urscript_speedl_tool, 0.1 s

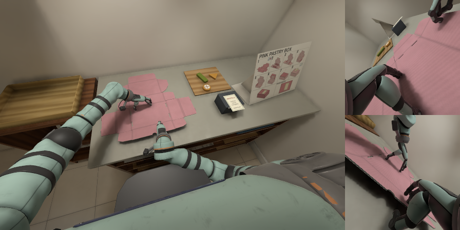R -50 577 252, -3 97 24, -12 -24 96, 28, tips 15 12 90, 13 68 91, 5 37 62. L -172 585 428, 2 100 3, -91 3 -42, 81, tips 14 9 102, 18 -89 104, 5 -90 105. Base. Head -14 53. Camera 1398, 2 85 53, 100 -2 0

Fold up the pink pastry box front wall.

speedl(in_tool([0.003, 0.007, 0.048, 0.00, 0.00, 0.00]), a=5) # right
rq_move(165) # right
set_thumb([0.000, 0.000, 0.000]) # right
set_index([0.000, 0.000, 0.000]) # right
set_middle([0.000, 0.000, 0.000]) # right
speedl(in_tool([0.000, 0.000, 0.000, 0.00, 0.00, 0.00]), a=5) # left
rq_move(30) # left
set_thumb([0.000, 0.000, 0.000]) # left
set_index([0.000, 0.000, 0.000]) # left
set_middle([0.000, 0.000, 0.000]) # left
set_base([0.000, 0.000, 0.00])
set_head([0.00, 0.00])
